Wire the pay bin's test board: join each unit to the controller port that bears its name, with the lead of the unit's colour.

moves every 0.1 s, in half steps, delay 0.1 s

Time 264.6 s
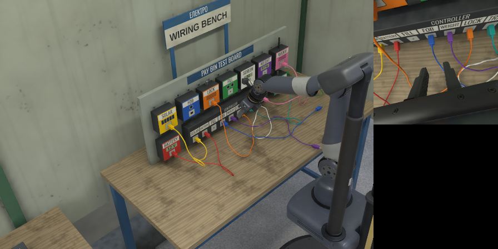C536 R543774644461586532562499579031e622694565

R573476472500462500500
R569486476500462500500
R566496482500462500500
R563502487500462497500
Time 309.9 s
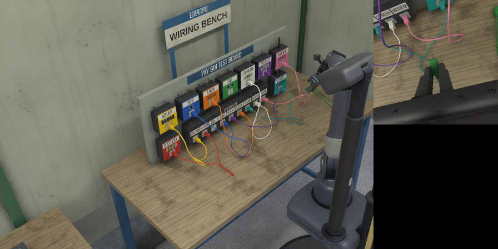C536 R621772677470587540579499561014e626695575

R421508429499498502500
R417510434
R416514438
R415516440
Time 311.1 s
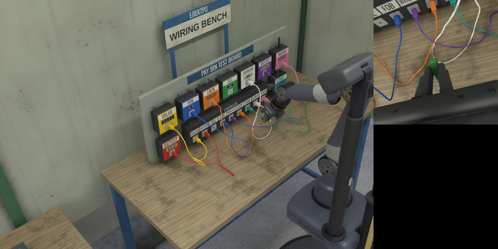C536 R563783639470587539578499562014e629695556

R408528461
R408528473
R408526489500498500500
R418520518
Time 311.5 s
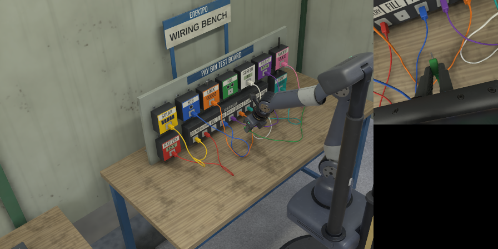C536 R542790632469587539578499563014e621694565

R430516541
R438516550
R441518547
R444524534
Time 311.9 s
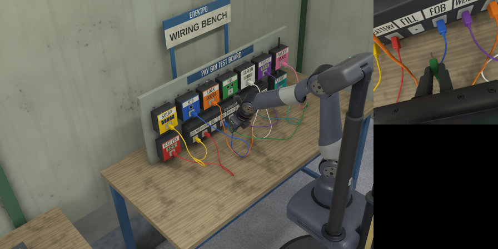C536 R527794640469587539577499563014e606697575

R447526521
R456522513
R468518507
R483510502
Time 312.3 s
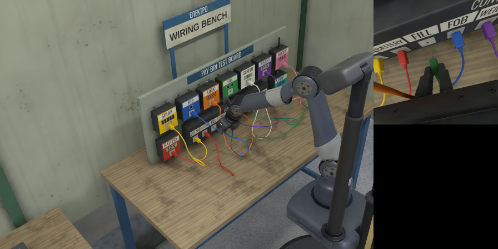C536 R516799645469587539577499563014e594701583

hold
hold
hold
hold
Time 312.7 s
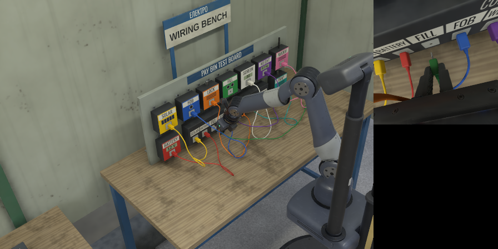C536 R515800645469587539577499563014e592702584

hold
R505498504
hold
hold
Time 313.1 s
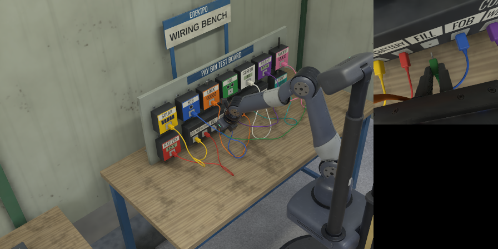C536 R515800646469587539577499563014e592702584

hold
R495500509
R489502517
R489502517
R491500514
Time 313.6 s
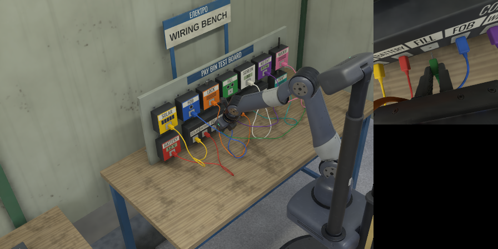C536 R513801648469587539577499563014e590704586

R490498512
R489498514
R487498515502500501500
R487498515502500504500
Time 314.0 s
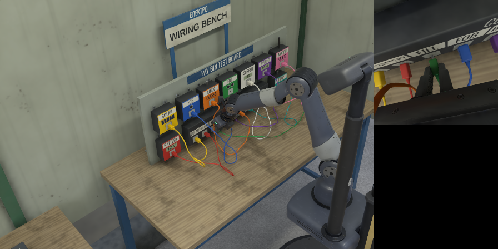C536 R511801650469587539577499563014e589705587

R485498519502500504500
R482498522505500504500
hold
hold
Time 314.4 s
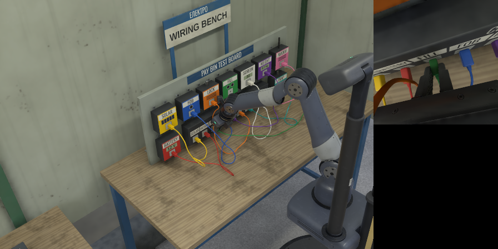C536 R510801652469587539577499563014e588705588

R492498509502500504500
R500498500499500502500
R501498498
hold
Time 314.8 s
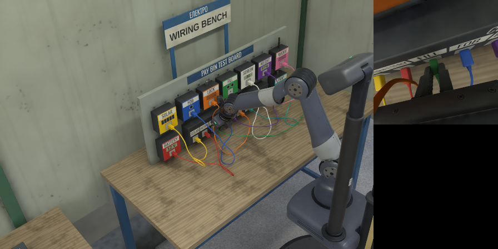C536 R510801652469587539577499563014e588705588

hold
R500498500500500500517
hold
hold
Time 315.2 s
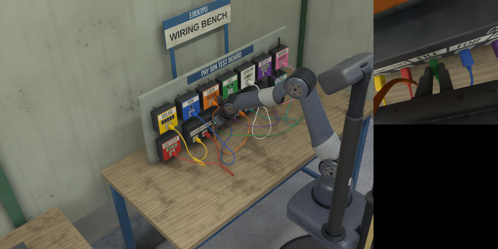C536 R510800652469587539577499563018e588705588

R503500500
R504498498
R508486494
R517470486
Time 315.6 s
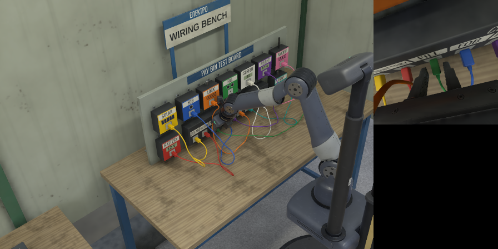C536 R510800651469587539577499563031e588705587

R534448471500502500500
R552432460500504500500
R568430452500506500500
R575436453500508500500
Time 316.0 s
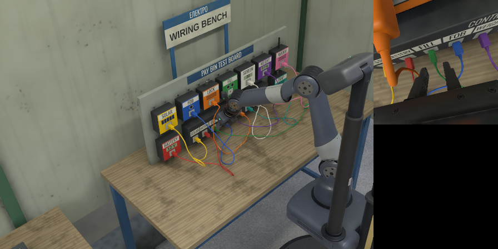C536 R517790646469586540578499562031e597700581

R583440459498510499500
R590444466498512499500
R597452476500516500500
R602460486500520500500
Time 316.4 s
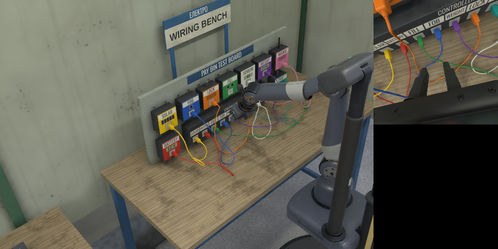C536 R534777636472587542582499557031e616695568

R605472501498522499500
R609482515498526499500
R609496528498530499500
R606508538500530500500
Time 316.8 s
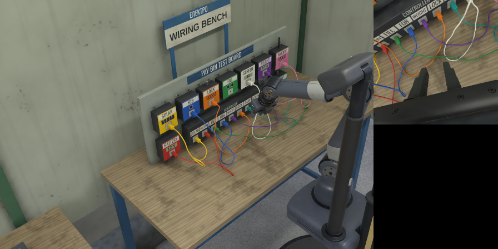C536 R560770635480587546592500540031e633695554

R601518550500530500500
R595524558501532498500
R592532565500532497500
R589538568500532497500
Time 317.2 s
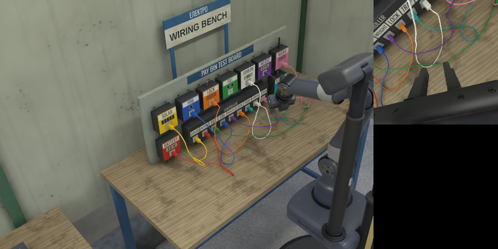C536 R581774645491587549598500518031e631695551

R582540570501532498500
R578544572500532500500
R575546575500530500500
R571548577501530498500
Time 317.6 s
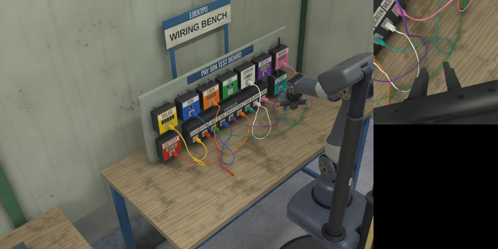C536 R597782658501587550600500498031e626694558

R569552577501530498500
R567554579501528498500
R564554576501528498500
R558550571500526500500
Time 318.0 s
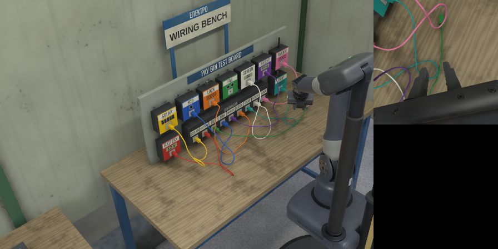C536 R612793674512587548597499476031e621695576

R542540556500520500500
R528526536501512498500
R513510519503506500500
R505504507
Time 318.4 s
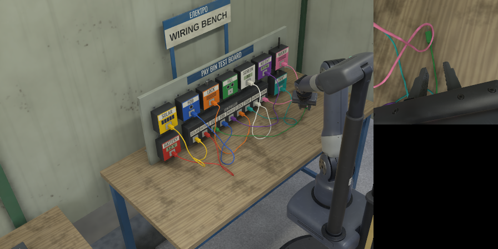C536 R622801685519587546593499462031e620699592

R500500500500500500500
hold
hold
hold
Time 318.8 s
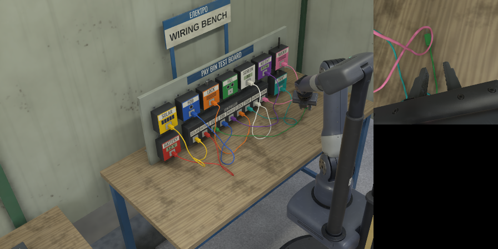C536 R622802686520587546592499461031e620699593

hold
hold
R498500499
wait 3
R502508504500502500500
R501518508
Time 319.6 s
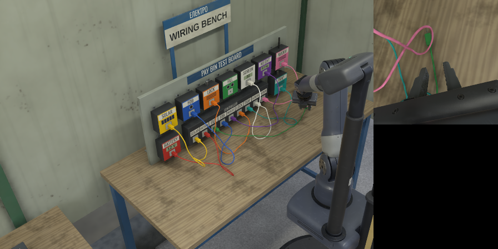C536 R622802686520587546592499461031e620699593

R501528514500504500500
R502534517500506500500
R501532514500504500500
R501522511500502500500
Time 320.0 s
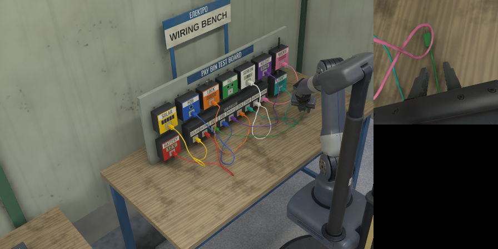C536 R622810690521587545591499458031e619702600

R505508512
R510502519
R513500529
R516500534
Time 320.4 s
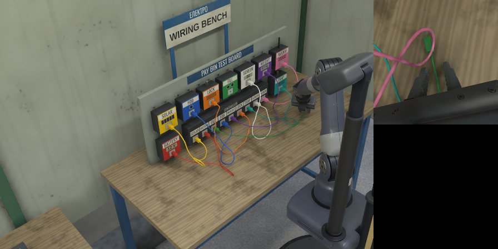C536 R624811693522587545591499458031e619704603

R518498535
R516498534
R514498530
R511498522
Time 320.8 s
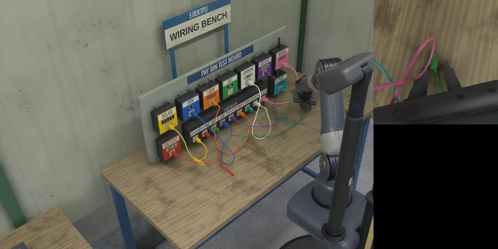C536 R628811701522587544591499458031e620706608

R507504511
R502506504
R500508500
R498508499
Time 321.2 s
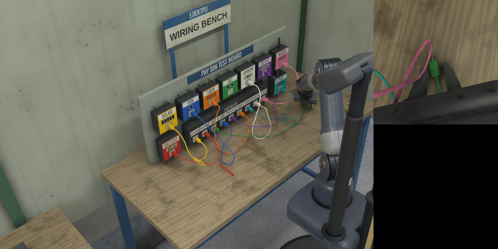C536 R629812703522587545591499458031e621708611

hold
hold
R500502497500502500469
hold
hold
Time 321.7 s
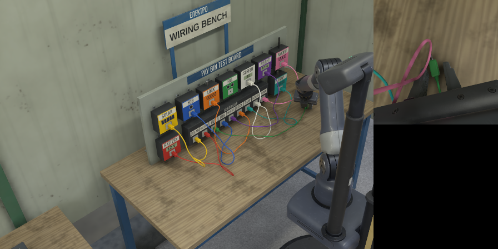C536 R629812703522587545590500457030e621708611

hold
hold
hold
R498502490
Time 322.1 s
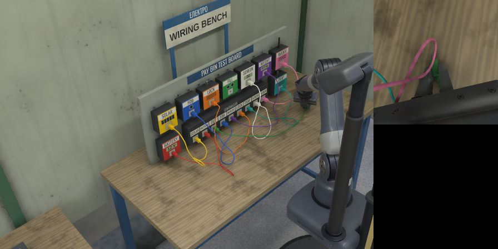C536 R628812703522587545590500457014e621708611

R491500477
R483498458
R476494441
R472480433
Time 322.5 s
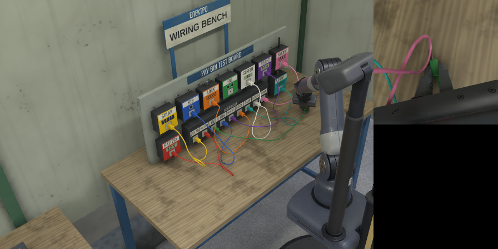C536 R626812697522587545590499457014e620706608

R469462431
R476444428500498500500
R489428429500496500500
R502418429499492502500
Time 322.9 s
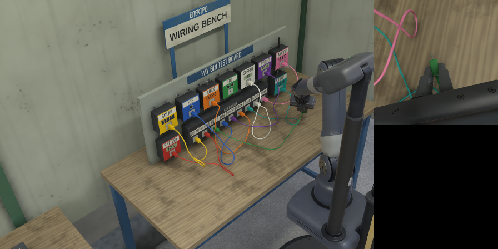C536 R620803682522586546591499458014e619699593

R509416430499486502500
R499416432498480499500
R477418437498474499500
R451424446500468500500
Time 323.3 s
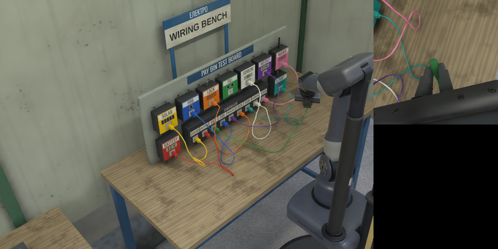C536 R619784666516586548595499469014e623694568

R431436458500462500500
R417448468500460500500
R408456476499462502500
R402464484499462502500
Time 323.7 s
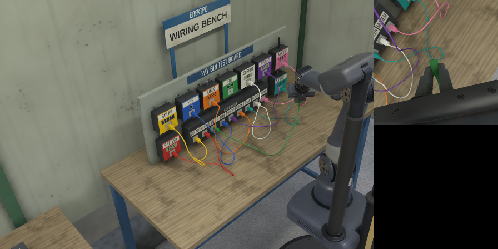C536 R603771658503586551600499496014e627695552

R397470490500460500500
R391474493500460500500
R390478495499462502500
R389482497499462502500
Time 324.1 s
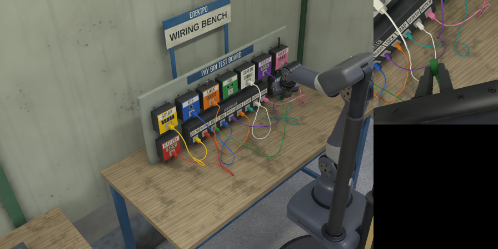C536 R580765656489587549597499525014e628695555

R386484500500460500500
R387486502500460500500
R388488504499462502500
R398494514500470503500
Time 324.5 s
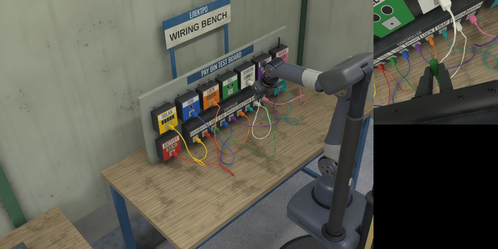C536 R553762656474587542584499554014e620694567

R413500527502478501500
R434504533502486501500
R456506534
R477504525
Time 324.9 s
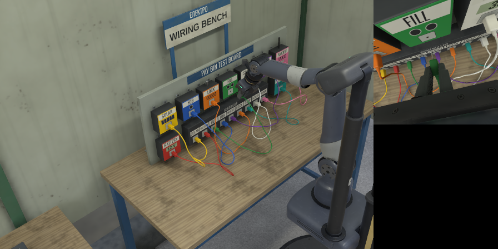C536 R538762663469587539578499563014e611696577

hold
hold
hold
hold
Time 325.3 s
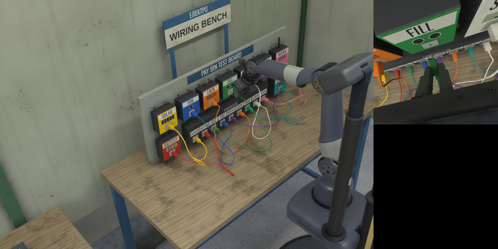C536 R537763664469586539578499563014e610697579

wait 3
R497502510498498499500
R492504519497496497500
R489504520498496499500
R490500515
R490498512
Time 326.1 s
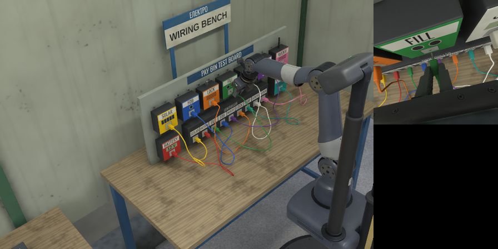C536 R535763668469587538576499565014e608698582

R490498512
R489500517502500501500
R488500518
R486500520503502503500
